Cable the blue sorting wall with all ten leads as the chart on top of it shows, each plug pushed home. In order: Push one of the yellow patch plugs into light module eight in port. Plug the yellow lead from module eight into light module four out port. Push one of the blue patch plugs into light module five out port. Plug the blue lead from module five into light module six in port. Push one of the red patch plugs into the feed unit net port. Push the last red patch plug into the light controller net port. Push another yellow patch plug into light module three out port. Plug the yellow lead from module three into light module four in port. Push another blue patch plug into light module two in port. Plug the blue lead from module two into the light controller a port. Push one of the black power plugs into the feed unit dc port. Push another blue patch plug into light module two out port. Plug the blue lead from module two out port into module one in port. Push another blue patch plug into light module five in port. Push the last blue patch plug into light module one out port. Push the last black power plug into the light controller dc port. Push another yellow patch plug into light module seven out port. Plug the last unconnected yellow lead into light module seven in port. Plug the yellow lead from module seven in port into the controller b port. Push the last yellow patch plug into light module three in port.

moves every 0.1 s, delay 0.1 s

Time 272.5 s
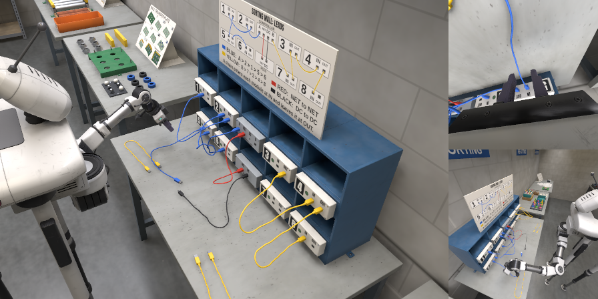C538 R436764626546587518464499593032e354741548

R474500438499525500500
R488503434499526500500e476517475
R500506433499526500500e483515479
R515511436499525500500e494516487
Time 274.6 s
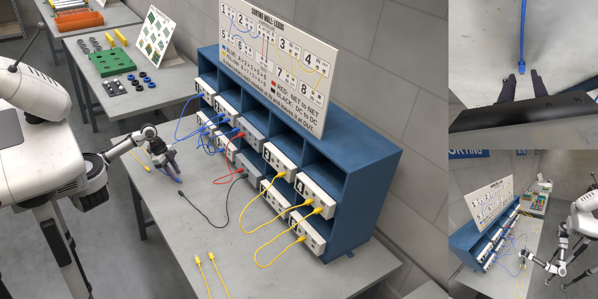C538 R450787565545587478544500590032e349763534

R501514499500500499500
R500512500
Re498501498
R500503500
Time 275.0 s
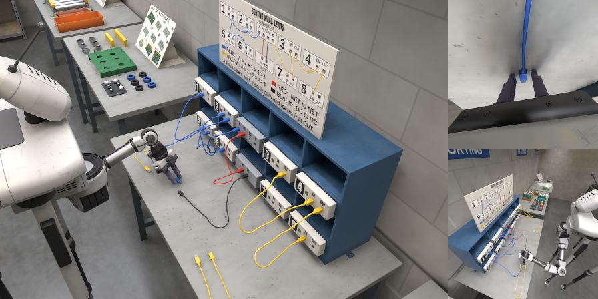C538 R450792564546586478544500590032e349767531

R500503500500500501468
hold
hold
hold
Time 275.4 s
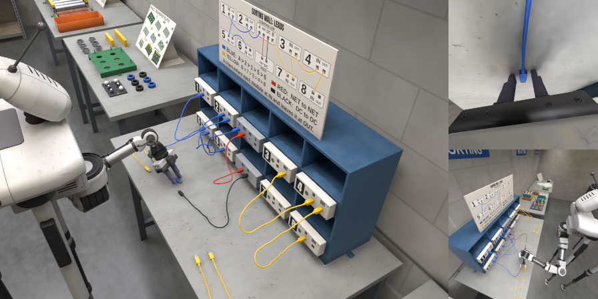C538 R450792564546586478544500590031e349766532

hold
hold
hold
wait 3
R501493501
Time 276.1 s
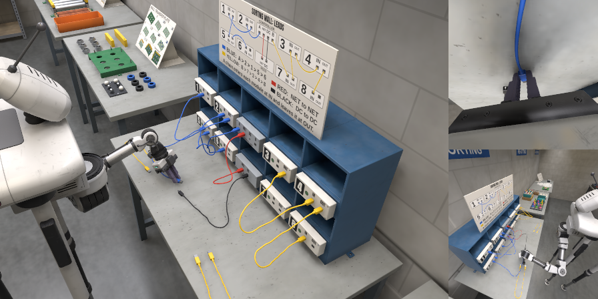C538 R450792564545586477544500590014e349766532

R500482501
R498467503500498500500
R495458505500496500500
R491450511500492500500e493475512
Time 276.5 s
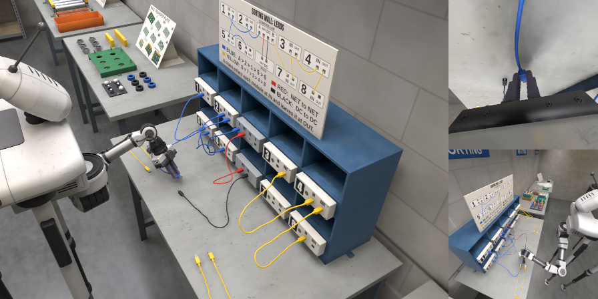C538 R449783565546586479542500591014e349763534

R487445516500489500500e491471512
R485442519500486500500e490469511
R485442520500485500500e491468510
R486444523500484500500e493466511
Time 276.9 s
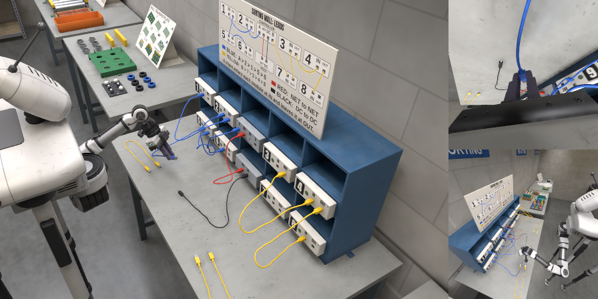C538 R444761571548587487527500596014e346752539

R489445529500483500500e496464512
R494449536499480500500e502464514
R499453542499478500500e507463515
R505460547500476500500e512464516
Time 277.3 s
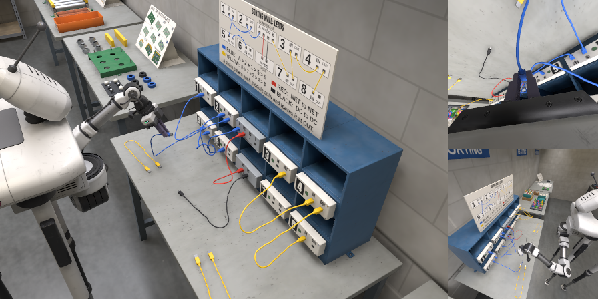C538 R441739584550587499502501600014e345738544

R510465551501475500500e518465517
R519474553501476500500e525468518
R527482552501478500500e531471518
R537494546500482500500e538480518
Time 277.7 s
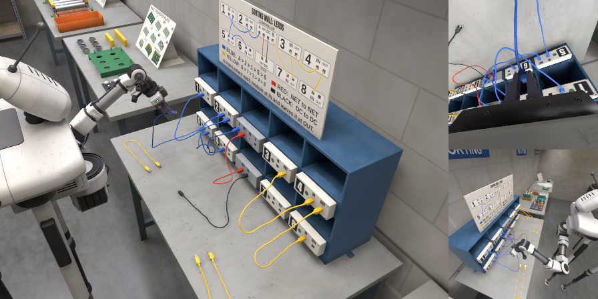C538 R446726604548587515469501595014e352723551

R542502540501486500500e542486517
R541508532501491500500e539491514
R536507526501494500500e536492511
R532505521
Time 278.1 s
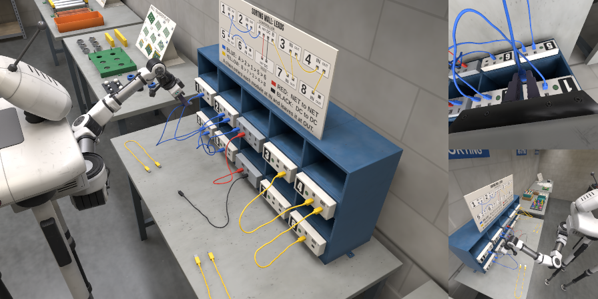C538 R462726619544587523453500588014e368716558

R530503518
R524503513501499500500
R517502510
R509501505
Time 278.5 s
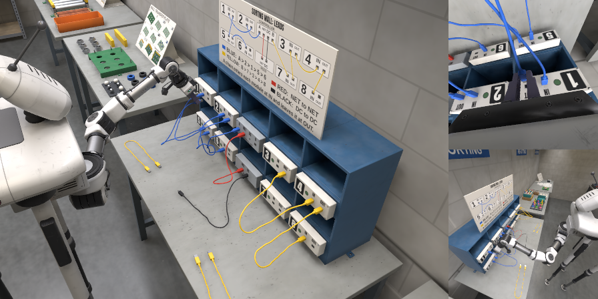C538 R472727626544586525451500587014e381714560

R505500503
hold
hold
hold
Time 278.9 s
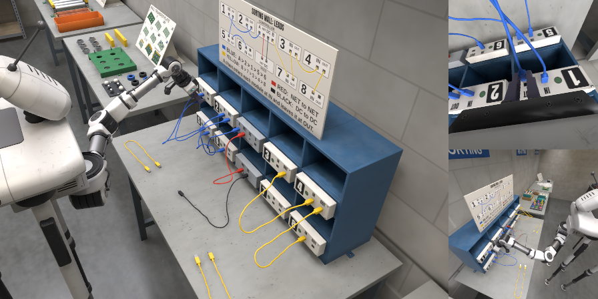C538 R474727627544586525451500587014e384713561

hold
R504500502
R508500504499501501500
R509500505
R507500504
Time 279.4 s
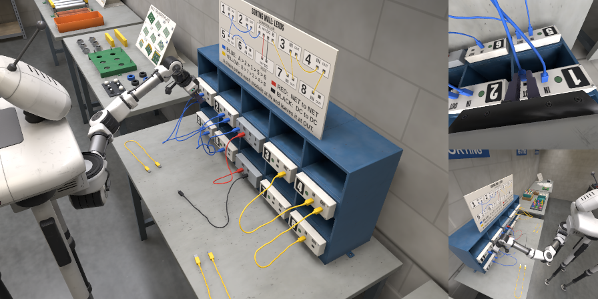C538 R476727628544587524451500587014e386713561

R505500504
R506500503
R506500504e507496500
R507501504e507494500
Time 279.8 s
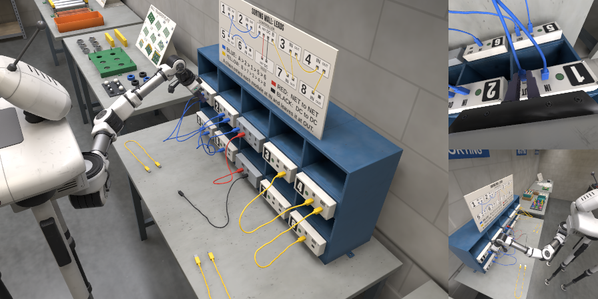C538 R478727629543587524452500588014e389712561

R509502505
R510502506501499499500
R511503506
R510503506
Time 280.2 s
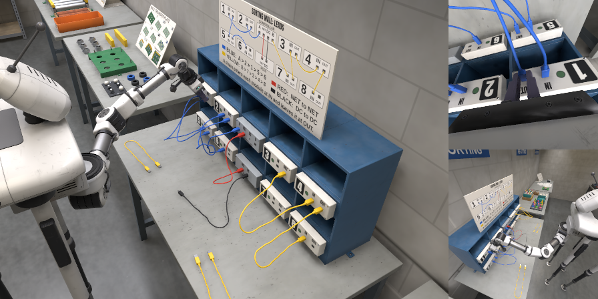C538 R481727630543587524452500587014e392710561

R511503507501500498500
hold
R512503507
R511503507
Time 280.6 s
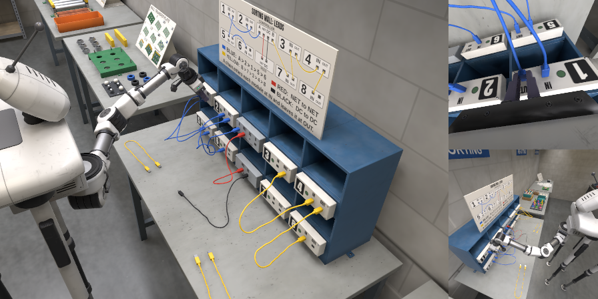C538 R481726630543588523452501587014e393710561

R508503505
R504502503
R501502501502499499500
R499501500
R499501500500500500500
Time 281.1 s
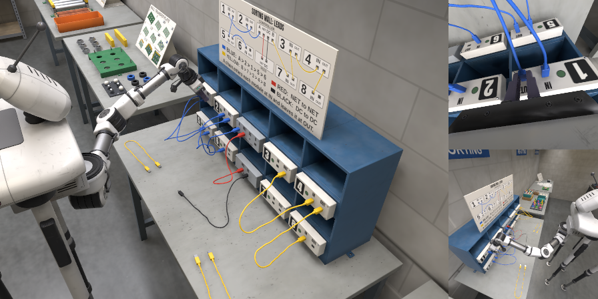C538 R481727630543587524451500587014e392710561

hold
hold
hold
R499501499500500500514
hold
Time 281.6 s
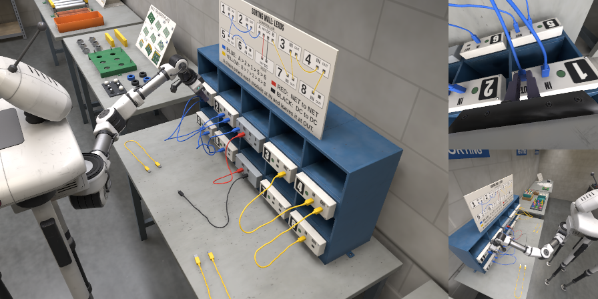C538 R481727630544587524451500587014e392711561

hold
hold
hold
hold
R497495499
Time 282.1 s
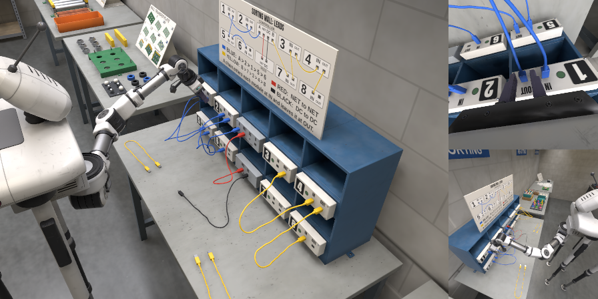C538 R480727630544587524451500587028e391711561

R491487495
R480482489
R468483482e465496497
R460487472500497500504
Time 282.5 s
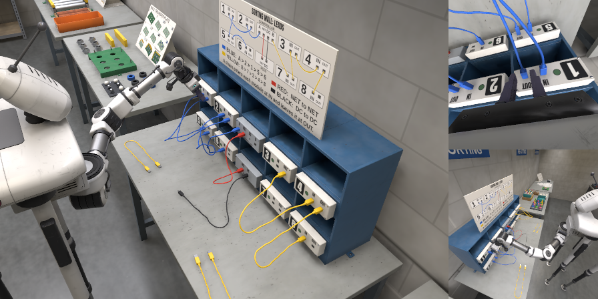C538 R475722627544587524451500587028e388710561

R457492460499492500500
R459498449499486500500e444511486
R464502443499482501500e449508484
R469506439499479501500e457506484
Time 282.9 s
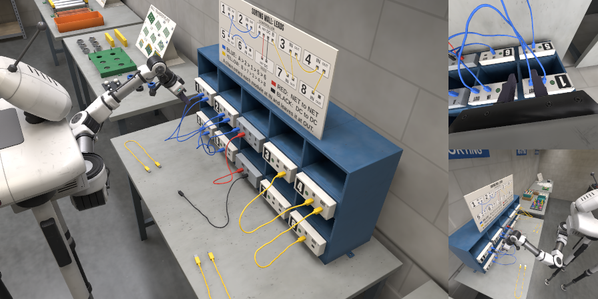C538 R458719610540586530440500580032e367712557

R473510437499477500500e466503485
R479516437499474500500e475500488
R485523438499470501500e486494493
R494530439498468501500e498476497
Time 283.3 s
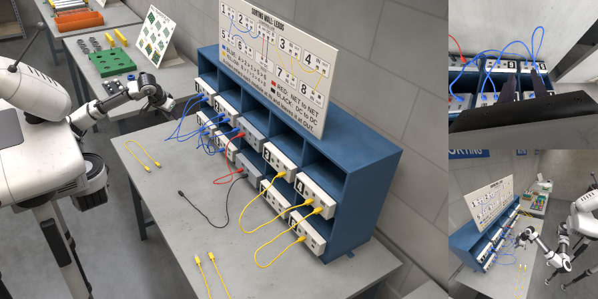C538 R448724586528586542417500556032e352714551

R501537441498466501500e508457500
R505540443498465500500e524443502
R507543445498465500500e541452508
R509547450498466500500e554464512
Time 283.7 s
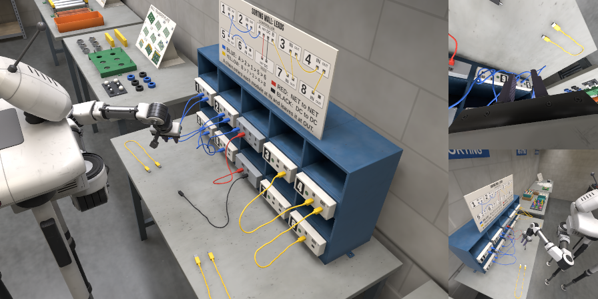C538 R448739563505587549401500511032e355699551

R512552456498468500500e563481515
R514555465499472500500e564501516
R515559473499476500500e560522516
R514557482500481500500e549531513
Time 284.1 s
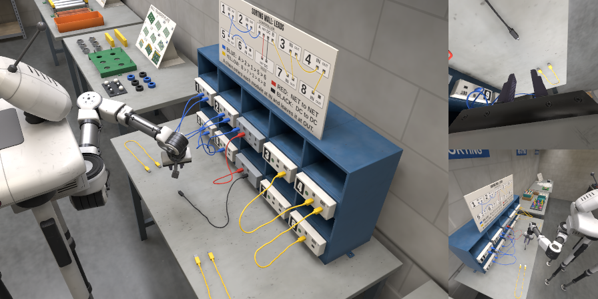C538 R453760546485587546405500470032e378690556

R509552490500487500500e533532509
R505541496500493500500e517525506
R501529500e507517503
R500517501e501509502
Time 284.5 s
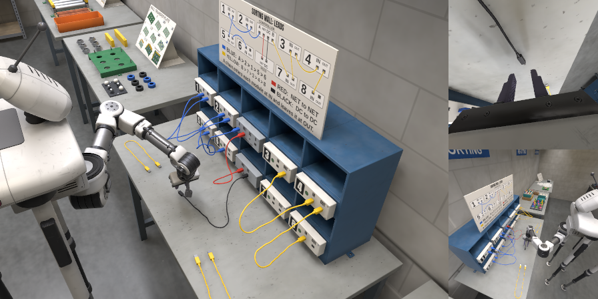C538 R456779543477587543411499455032e394702560

R500508501
R500503500
hold
R500501500
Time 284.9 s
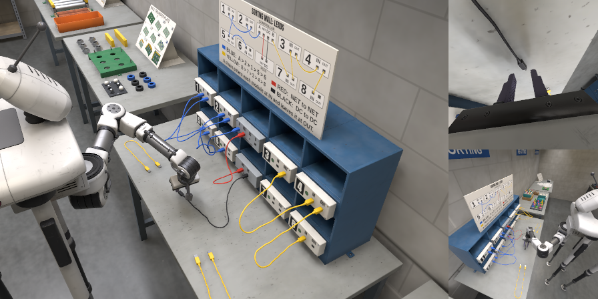C538 R456783543477587543411499455032e394705561

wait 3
R499507501499499499500
R498514502498499498500
R498516502
R499514501
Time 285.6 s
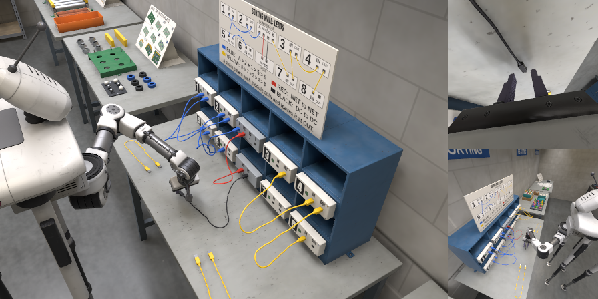C538 R456785543478588542411500454032e393707561

R500512500
R500510500
R500506500
hold
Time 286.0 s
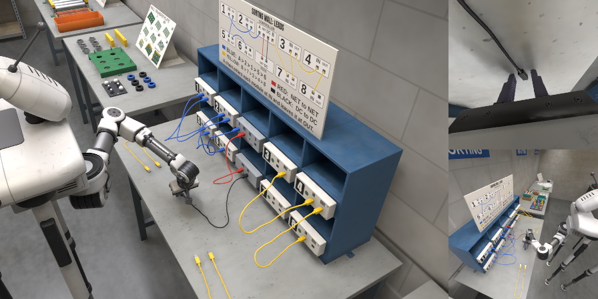C538 R456790544479588542411500454032e393710561

hold
R500500500500500500468
hold
hold
hold
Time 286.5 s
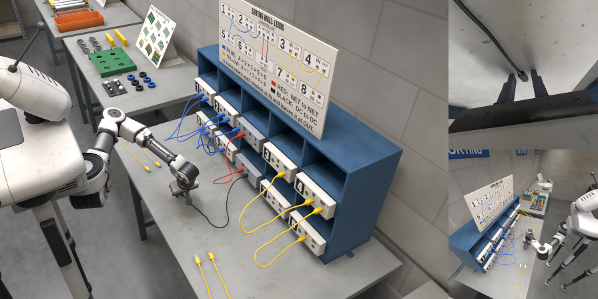C538 R455791544479588542411500454029e393711561

hold
hold
hold
hold
R500489500e500489499
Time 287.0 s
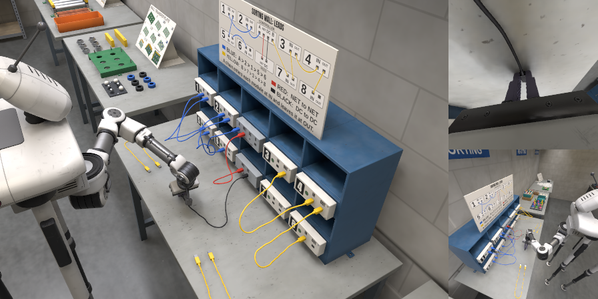C538 R455791544479588542411500454012e393711561

R501476500500501500500
R502461499500504500500
R504453497500509500500
R508444494501516500500e493465493
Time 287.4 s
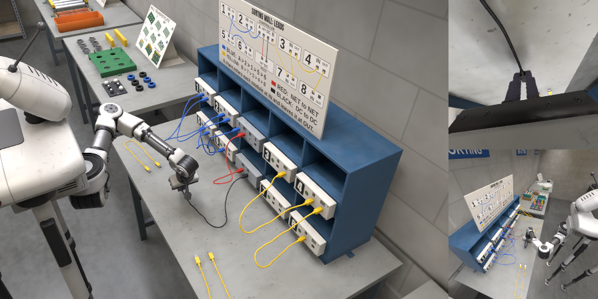C538 R456780543480588542409500457012e392705561

R512438491502523501500e493461491
R516434489502527501500e492463490
R518435489502529500500e488470490
R524438491501532499500e488477491
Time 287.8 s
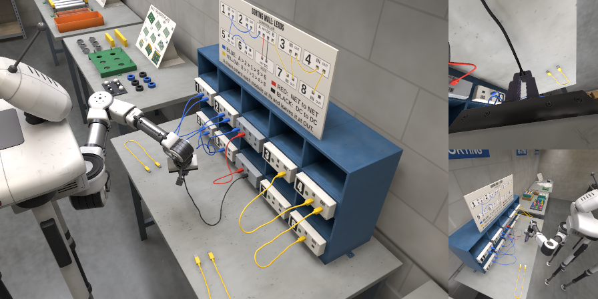C538 R461755539494587548401500488012e388691558

R530444492501535500500e490484494
R537452495501537500500
R541461497501538499500
R544468499500538499500
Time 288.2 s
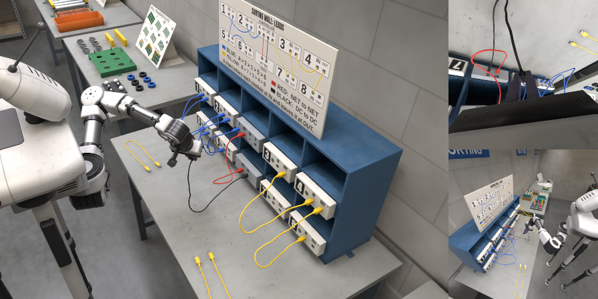C538 R474734536518587546407500536012e385684555

R547473502501537499500e509512505
R553483509501534499500e517514506
R557494517501529499500e524518507
R553503522500521499500e527518506
